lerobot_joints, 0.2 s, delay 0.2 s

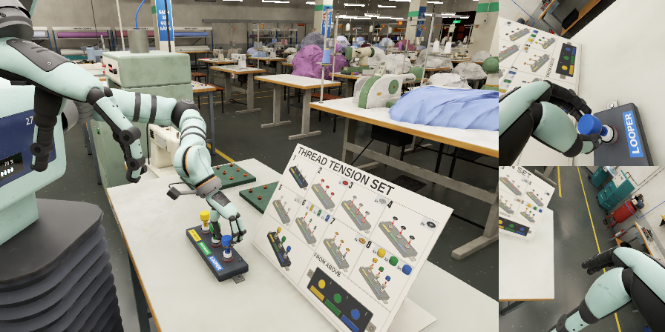R joints 105 95 -65 111 -117 98 -166, 467 -310 1225, 0 0 -100, 100 0 0, 81, tips 13 -10 103, 18 89 104, 3 90 105. L joints 69 51 -74 110 59 -70 83, 503 88 882, 1 -2 -100, -93 38 -2, 27, tips 13 -20 104, 21 -59 105, 6 -60 105. Torso joints 254. Base. Camera 664 -575 1336, -14 92 -37, 99 15 -1
{"right_j1.pos": 105.0, "right_j2.pos": 94.5, "right_j3.pos": -65.2, "right_j4.pos": 111.4, "right_j5.pos": -116.7, "right_j6.pos": 97.8, "right_j7.pos": -165.9, "right_grip.pos": 100, "right_thumb_x.pos": 12.6, "right_thumb_y.pos": -10.3, "right_thumb_z.pos": 103.3, "right_index_x.pos": 17.8, "right_index_y.pos": 89.0, "right_index_z.pos": 104.3, "right_middle_x.pos": 3.4, "right_middle_y.pos": 89.6, "right_middle_z.pos": 105.3, "left_j1.pos": 69.0, "left_j2.pos": 51.2, "left_j3.pos": -74.3, "left_j4.pos": 110.5, "left_j5.pos": 59.0, "left_j6.pos": -69.8, "left_j7.pos": 83.1, "left_grip.pos": 34, "left_thumb_x.pos": 13.5, "left_thumb_y.pos": -19.7, "left_thumb_z.pos": 103.8, "left_index_x.pos": 20.7, "left_index_y.pos": -59.2, "left_index_z.pos": 105.2, "left_middle_x.pos": 5.8, "left_middle_y.pos": -59.5, "left_middle_z.pos": 104.6, "t1.pos": 253.9, "forward.pos": 0.0, "left.pos": 0.0, "turn_left.pos": 0.0}

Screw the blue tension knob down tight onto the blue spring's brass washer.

{"right_j1.pos": 105.3, "right_j2.pos": 94.6, "right_j3.pos": -65.1, "right_j4.pos": 111.3, "right_j5.pos": -116.7, "right_j6.pos": 98.1, "right_j7.pos": -166.1, "right_grip.pos": 100, "right_thumb_x.pos": 12.6, "right_thumb_y.pos": -10.3, "right_thumb_z.pos": 103.3, "right_index_x.pos": 17.8, "right_index_y.pos": 89.0, "right_index_z.pos": 104.3, "right_middle_x.pos": 3.4, "right_middle_y.pos": 89.6, "right_middle_z.pos": 105.3, "left_j1.pos": 72.5, "left_j2.pos": 37.7, "left_j3.pos": -75.1, "left_j4.pos": 105.6, "left_j5.pos": 74.5, "left_j6.pos": -117.2, "left_j7.pos": 145.1, "left_grip.pos": 35, "left_thumb_x.pos": 12.5, "left_thumb_y.pos": -18.7, "left_thumb_z.pos": 104.8, "left_index_x.pos": 19.7, "left_index_y.pos": -60.0, "left_index_z.pos": 105.2, "left_middle_x.pos": 5.8, "left_middle_y.pos": -59.5, "left_middle_z.pos": 105.6, "t1.pos": 252.5, "forward.pos": 0.0, "left.pos": 0.1, "turn_left.pos": 0.0}
